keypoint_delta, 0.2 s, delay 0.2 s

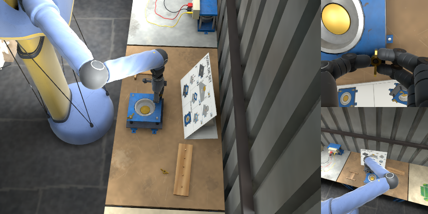R -23 1714 1163, 1 100 -1, 19 1 98, 9, tips 0 -18 158, 15 13 159, -15 14 160. Base. Camera 1811, -1 84 54, 100 1 0

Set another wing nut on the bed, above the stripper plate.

R498491500486500497513500505t500495500i500505501m500503500
